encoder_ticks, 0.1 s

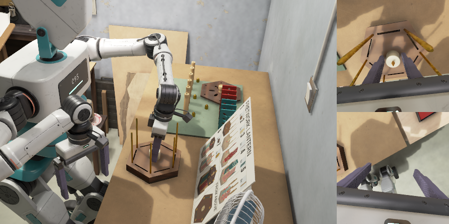R joints 100 73 -74 129 -72 107 -91, 319 -299 147, 0 0 -100, -50 -87 0, 128. L joints 100 10 -101 81 109 -85 76, 442 -2 51, -13 -2 -99, 13 -99 0, 52. Torso joints 264. Base. Camera 735 -1008 948, -20 80 -56, 96 27 4
3181,2884,1203,3516,1233,3267,1009,128,3190,2162,904,2974,3289,1085,2918,52,264,0,0,2048

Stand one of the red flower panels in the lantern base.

3181,2884,1203,3517,1233,3267,1009,128,3193,2163,907,2974,3292,1081,2919,52,264,0,0,2048
